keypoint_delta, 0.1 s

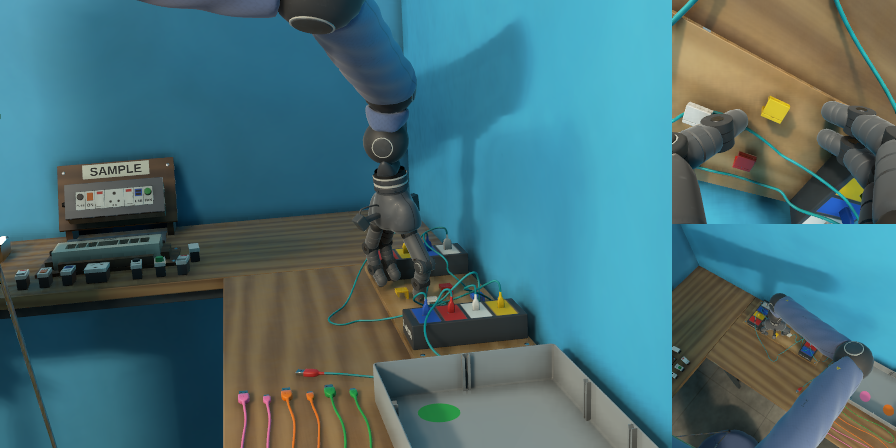R 88 500 1551, 7 99 14, -54 -8 84, 70, tips 0 -47 175, 15 46 177, -15 46 177. Base. Camera 537, -2 24 97, 100 6 0

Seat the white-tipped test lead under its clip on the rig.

R491485498499500499499500499t500500500i500500500m500500500 B500500500
